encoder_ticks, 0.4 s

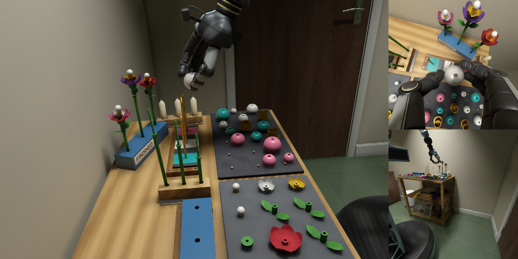R joints -30 29 -17 118 45 5 41, 747 175 1021, 51 7 -86, 34 -93 12, 43, tips 0 -32 176, 30 24 177, 0 34 179, -30 103 173. Torso joints 554. Base. Camera 573 910 1252, 22 -86 -46, -97 -20 -10
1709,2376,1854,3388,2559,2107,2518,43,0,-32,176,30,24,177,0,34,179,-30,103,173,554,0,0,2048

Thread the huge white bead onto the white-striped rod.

1701,2389,1845,3370,2559,2116,2524,27,0,-22,174,30,22,177,0,21,176,-30,108,170,553,0,0,2048
